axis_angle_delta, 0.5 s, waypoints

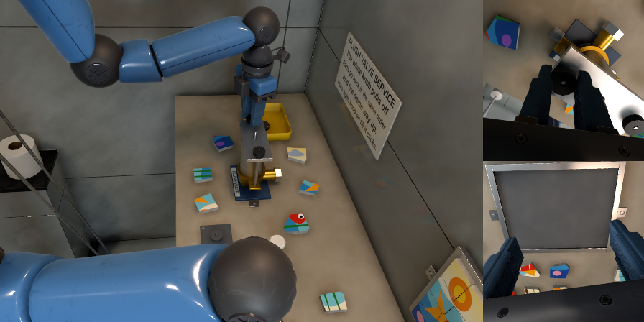R 327 -324 198, 0 0 -100, 0 100 0, 94. L 518 209 169, 0 0 -100, 29 -96 0, 27. Base. Camera 253 -473 722, 25 68 -69, 96 -29 6

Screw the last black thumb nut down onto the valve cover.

right position: 0.0 0.0 0.0
left position: 0.0 0.0 -0.2; rotation: 0.00 0.00 -1.00 5.2; gripper: 3.7
base: 0.0 0.0 0.0
